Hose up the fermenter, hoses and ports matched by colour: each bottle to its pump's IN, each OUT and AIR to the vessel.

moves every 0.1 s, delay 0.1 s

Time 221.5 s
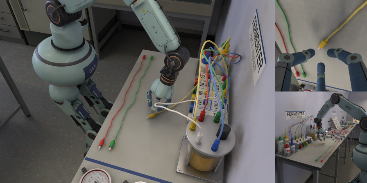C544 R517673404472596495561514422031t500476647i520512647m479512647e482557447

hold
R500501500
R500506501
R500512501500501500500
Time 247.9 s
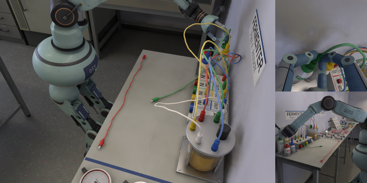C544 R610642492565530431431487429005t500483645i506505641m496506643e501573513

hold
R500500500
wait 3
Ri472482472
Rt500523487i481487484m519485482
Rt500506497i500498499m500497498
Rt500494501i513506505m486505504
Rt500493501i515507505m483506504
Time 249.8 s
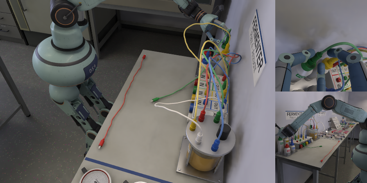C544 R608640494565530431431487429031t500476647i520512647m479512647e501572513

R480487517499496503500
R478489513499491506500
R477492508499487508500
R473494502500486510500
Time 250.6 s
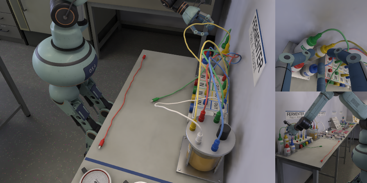C544 R586634500577545454462474411031t500476647i520512647m480512647e485545508

R464503482503487513500
R461505477503487513500
R460505473503488514500
R461506469504489514500
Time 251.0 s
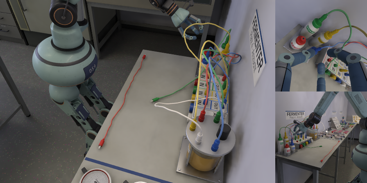C544 R570636491575560471486472405031t500476647i520512647m480512647e473532498

R462507466504490514500
R463509464504491515500
R464510462504492516500
R465510460503493516500
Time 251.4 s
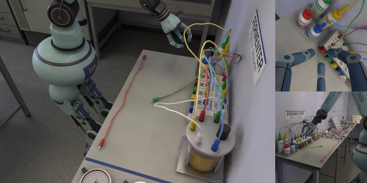C544 R553640477564576486506477403031t500476647i520512647m480512647e461524488

R468511459503493516500
R471513459503493517500
R472515458502493518500
R474515459501493518500
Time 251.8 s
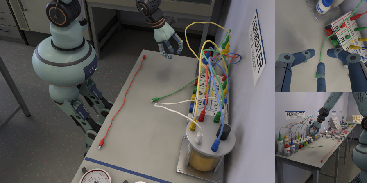C544 R539645461545589495521484404031t500476647i520512647m480512647e457523480

R479514462501494517500
R483515466500493517500
R485516468500493517500
R487516470500493518500
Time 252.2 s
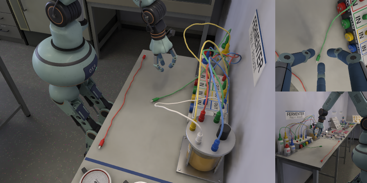C544 R530651445521598500535493407031t500476647i520512647m480512647e461527472

R490517474500492517500
R492518477499492516500
R493520480499492516500
R495522484499492517500
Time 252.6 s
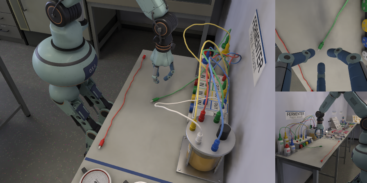C544 R524659434496600501546503411031t500476647i520512647m480512647e471535464

R498523488499492515500
R499523492499493513500
R500521496499494510500
R500518499500497506500
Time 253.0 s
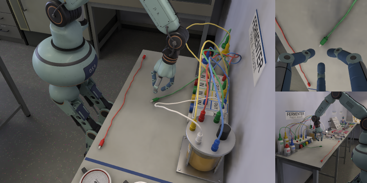C544 R523668429475597499554513417031t500476647i520512647m480512647e481547459

R500515500500499502500
R500509500
hold
hold
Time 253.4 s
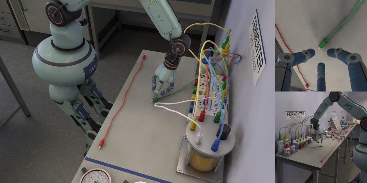C544 R523673428471596498555515418031t500476647i520512647m480512647e486553458

hold
R500505501
R500512501500501500500
R500517501
R501518501500502499500
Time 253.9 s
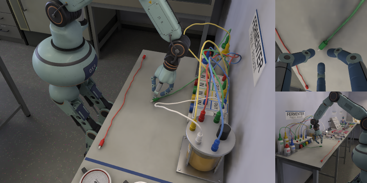C544 R522676429471596498555515418031t500476647i520512647m480512647e486554458

R500516501
R500512500
R500506500
R500502500
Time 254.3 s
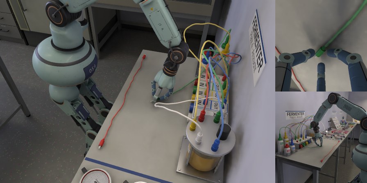C544 R523683429472596499553514417031t500476647i520512647m480512647e489558456

hold
hold
R500507500t500505500i495497500m504497500
R500514500
R500515500t500505500i495497500m505497500
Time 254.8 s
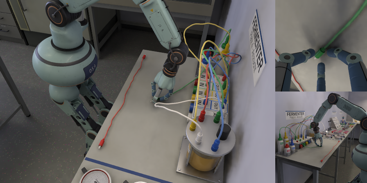C544 R523684429472596499553514417030t500477647i520511647m480512647e489559456

R499514501t500505500i498499502m505497500
R498512500500500501500t500500499i506503504m505497500
hold
Rm505498500
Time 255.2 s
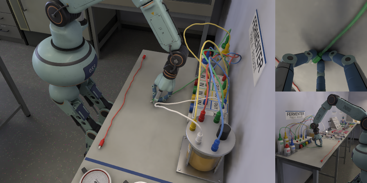C544 R523687429472596498553514417016t500480647i508505643m484508647e490561456

Rm505500500
Rt500502499i503502502m503501499
Rt500508497i496499499m510497495
Rt500514494i490495495m517493491
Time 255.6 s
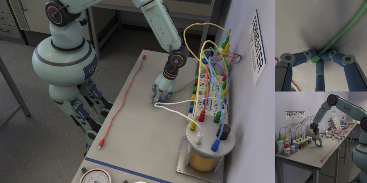C544 R523687429472596498553513417015t500479646i509504642m486505646e491562456

Rt500515494i489493494m518492490
Rm514493492
R499509500
R499508500t500516492i488491491m517491489
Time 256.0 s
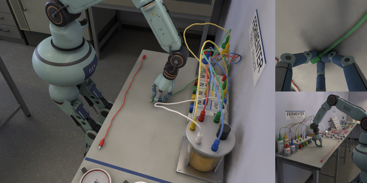C544 R523687429472596499553515417008t500481645i505505642m491504643e491562456

R499500500t500525486i478485481m526485478
R499490499t500528484i476484478m529484475
R500475499499500499500t500525485i478485480m526485478
R500464500498500497500t500519490i484488488m519488486
R502461502495501492500i485488488
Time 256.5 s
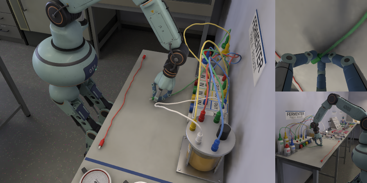C544 R523682429472596498553514417006t500482645i504506641m493505643e489558457

R505464502493503487500
R509469502492503484500i484488487
R511475503492503483500
R512479504493503482500
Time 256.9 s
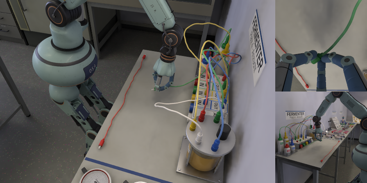C544 R525667429489599490552497414007t500482645i505506642m493505643e479543463

R513482504495503482500
R514484503496503481500
R515485503496503481500
R515487504498504481500
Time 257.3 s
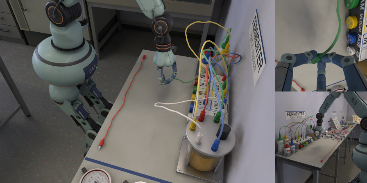C544 R532659431515597481544476413007t500482645i505506642m493505643e470534468

R515489504499504481500
R515490503500503481500
R516490504501503481500
R516492504502503481500
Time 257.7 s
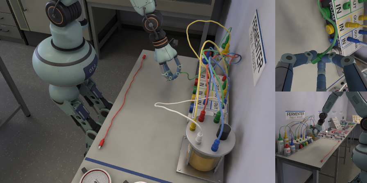C544 R539653432540589477530464412007t500482645i505506642m493505643e466530470

R517493504503503481500
R518494505505502481500
R518494504505502481500
R519495503506502482500t500521489i482487486m521487483
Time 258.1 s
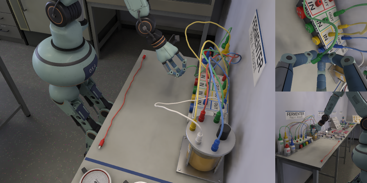C544 R547649433563575478515461409007t500482645i505506642m493505643e466530469

R519496502507501482500
R520498503508500482500t500520490i483487487m520487485
R521500503508500482500t500522488i481486484m523486482
R522502502509500482500t500521488i482487485m521487483
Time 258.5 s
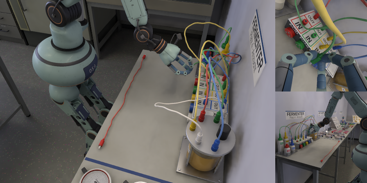C544 R556647435580558484504468405007t500482645i505506642m493505643e470535465

R524503501509499482500t500524486i479485481m524485479
R525506501509498483500t500527484i476483478m527483476
R526511501509498484500t500524486i479485481m524485479
R526516500508498486500t500526484i476483478m527483476
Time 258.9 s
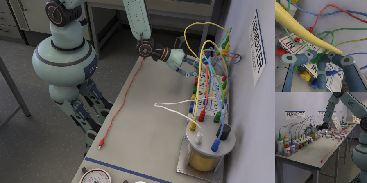C544 R567648436592537491498481402006t500483645i504506642m493505643e479545459

R524518500506498490500t500528483i475482477m528482474
R519517499503498494500
R514513499t500526485i477484480m526484477
R507507500t500520489i483487486m521487484
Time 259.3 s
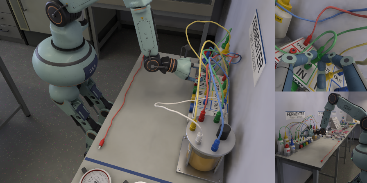C544 R577655436597524497499490401006t500483645i504506642m493505643e488560454

Ri484487487m520488485
hold
hold
hold
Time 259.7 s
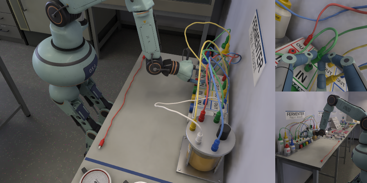C544 R579656436597523497499490401007t500482645i504506642m493505643e490562454

hold
hold
R501500499498500500500
R501501499496499500500
R501502499495499500500
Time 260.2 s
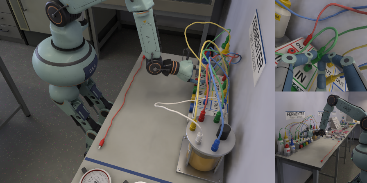C544 R579656435597523496499488401007t500482645i504506642m493505643e490562454

R501503499494499500500
R501506499495499500500
R500508500496499500500
R500511500
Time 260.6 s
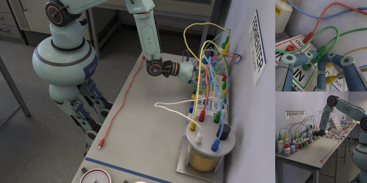C544 R580658435597523496501480402007t500482645i504506642m493505643e490563454

R500512500500500501500
R500509500
Rt500523487i480485482m523485481
Rt500525485i477483478m525483477
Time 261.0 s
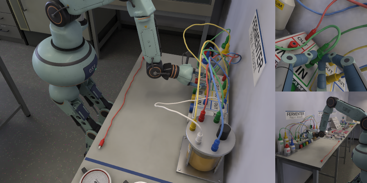C544 R580661435597523496501480402007t500482645i505506642m494505643e492566453

Rt500528483i474481475m528482474
hold
hold
R500507500t500530481i472480472m529481471
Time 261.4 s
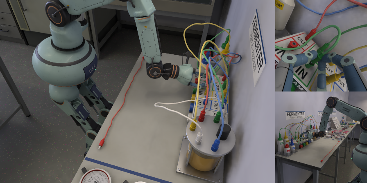C544 R580661435597523496501480402006t500483645i505506642m494505643e492566453

R501511499501500501500t500531479i471480469m531480468
R500513499501500502500i471479469
R500515499t500532479m531480468
R500515499
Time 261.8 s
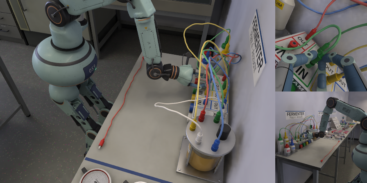C544 R580662435597523497501480402006t500483645i505506642m495505643e492567453

hold
hold
R500506499
R500502499
R501499498
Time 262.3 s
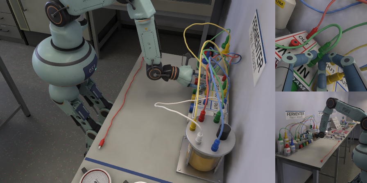C544 R580663435597523497501481402006t500483645i505506642m495505643e492568453

R501497498
Ri471480470m531481467
R500498499
R500498499
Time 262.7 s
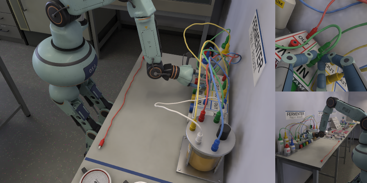C544 R580662435597525497502481402005t500482645i504505642m494504643e492567453

hold
R500500500
Rt500532478i472481471
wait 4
Rm531481467
Ri473481471
Rt500531479i475481473m529481468
Rt500516492i488490489m515490487
Rt500499500i503500500m498500500
Rt500498500i505501500m495501500
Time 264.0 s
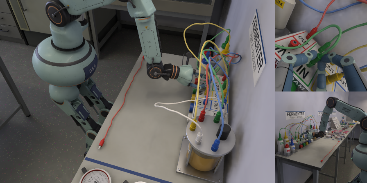C544 R580662435597525497502480402007t500482645i505506642m493505643e492567453

Rt500496500i506502501m494501501
Ri505502500m495501500
Rt500498500
Ri504502501m497502501
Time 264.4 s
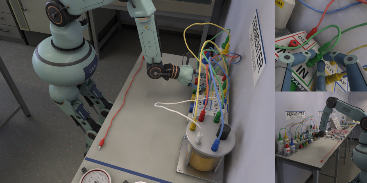C544 R580662435597524497501480402017t500478645i510508642m488506643e492566453

Rt500501500i507503503m494504502
Rt500500501i508503504m493504503
Ri507502503
R495498500t500499501m496502501
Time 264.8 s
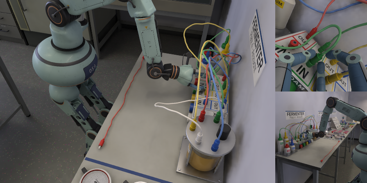C544 R580662435597524497501480402026t500478646i517511645m482510646e492567453

R487493500
R478488500501500500500i501500501
R470486502501500501500m500501501
R466485512502500504500
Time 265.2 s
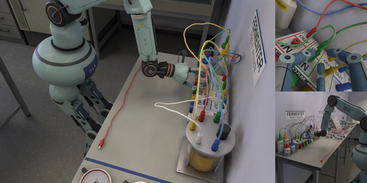C544 R573659435597525496501481402031t500477647i520511646m479511646e489563452

R464485526503500506500
R470489535506502508500
R478493538510505510500
R484496537511508511500
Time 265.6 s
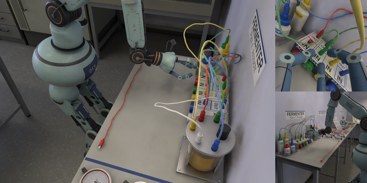C544 R559654446594534496500488401031t500477647i520511647m480512647e483550458

R485497535512510511500
R485497533512510511500
R486497532512510510500
R486498531512511510500
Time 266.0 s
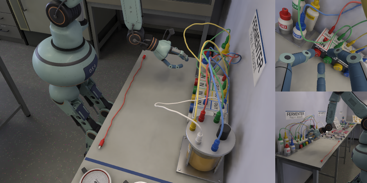C544 R552653461586550491486505401031t500477647i520511647m480512647e478539471

R485499531513511509500
R485499530513511509500
R485499528513511509500
R484500526513511508500
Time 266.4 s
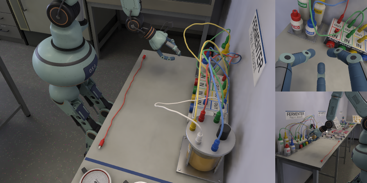C544 R545653474577563488469521407031t500477647i520511647m480512647e472532482

R484500525513511508500
R484500524512511508500
R483501524513512508500
R483502523513512507500
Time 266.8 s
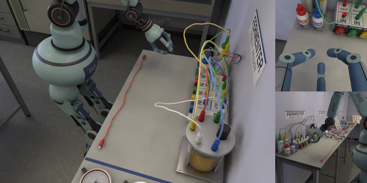C544 R537653485567573489451533420031t500477647i520511647m480512647e466527488

R484502521513511507500
R484502520513511508500
R483502520513512508500
R483503519512512508500
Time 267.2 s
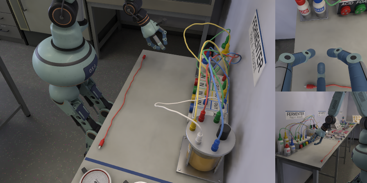C544 R530654495557582493434541437031t500477647i520511647m480512647e461524491

R483504518512512508500
R484504517512512508500
R484505516512512508500
R484506516512512509500
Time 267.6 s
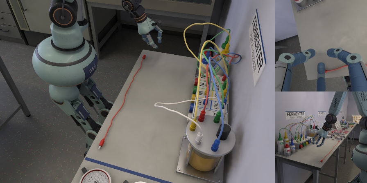C544 R522656503546589499419542458031t500477647i520511647m480512647e458522493

R484506515512512509500
R484507514511512509500
R485508512511512509500
R486510511511513510500
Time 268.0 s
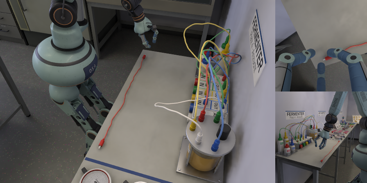C544 R515659510535593508409536481031t500477647i520511647m480512647e457522494

R486511510510513510500
R487512509509513510500
R489513508509513510500
R491515506509513510500
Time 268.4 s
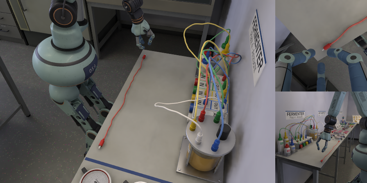C544 R509664514523596516403523504031t500477647i520511647m480512647e461524494

R493517505508513510500
R497516503505510507500
R498514501502505504500
R498511500
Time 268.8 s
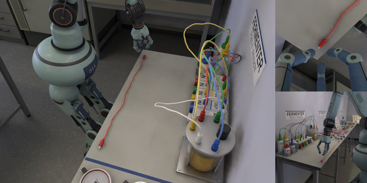C544 R506671516515596522403510522031t500477647i520511647m480512647e468528494

R500507499
R500504499
hold
hold
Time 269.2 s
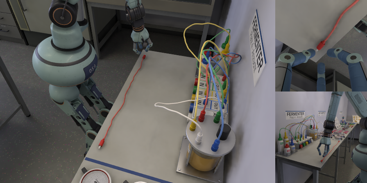C544 R506674516514596522403509522031t500477647i520511647m480512647e471531494

R500501501
R501506502
R501511502
R501515502501499500500
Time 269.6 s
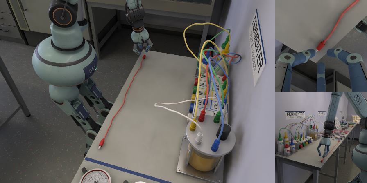C544 R506675517514596522403509522031t500477647i520511647m480512647e473532495

R501517502501498500500
R501515501
R500512500
R499506500
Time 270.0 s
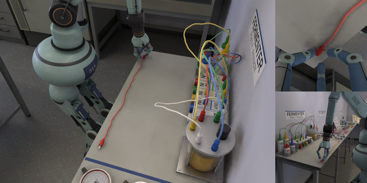C544 R507682517514596523403509521031t500477647i520511647m480512647e479537496

R500502500
hold
hold
R499507500t500505500i496498500m505497500
R499514500
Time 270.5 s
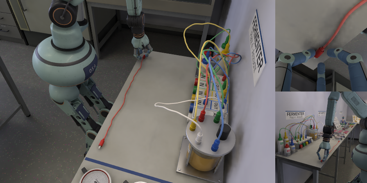C544 R507683517514596523403509521031t500477647i520511647m480512647e480538496

R500515500t500505500i496498500m505497499
R501513500t500500499i499499502m506497500
Rt500499500i506503503m505497499
R500510501m505497500
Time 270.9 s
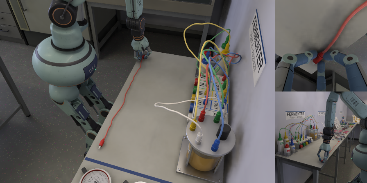C544 R507687517515596523403510521016t500482646i510507643m485509647e484541496

Rt500498501
hold
Rt500501500i504503503m504499498
Rt500507498i497499500m511495495
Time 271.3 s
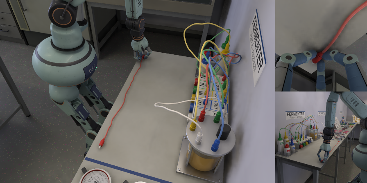C544 R507687517515596524403510521016t500480646i511505642m486507647e484542496

Rt500512495i490495496m517491490
Rt500513494i489493494m518490489
hold
hold
